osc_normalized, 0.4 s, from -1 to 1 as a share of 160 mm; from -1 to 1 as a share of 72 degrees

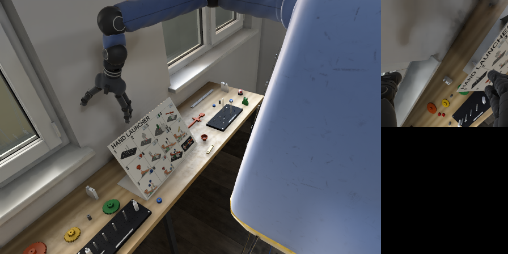R 806 -6 1154, 40 13 -91, -78 -46 -41, 152, tips 0 -90 177, 15 89 178, -15 89 178. Base. Camera 8 454 1701, 50 -61 -62, -81 -58 -8

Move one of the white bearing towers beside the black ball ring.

[0.070, 0.287, -0.209, 0.106, 0.076, -0.245, -0.61, 0.000, 0.068, 0.002, 0.000, -0.094, 0.002, 0.000, -0.094, 0.002, 0.001, -0.002, 0.000]
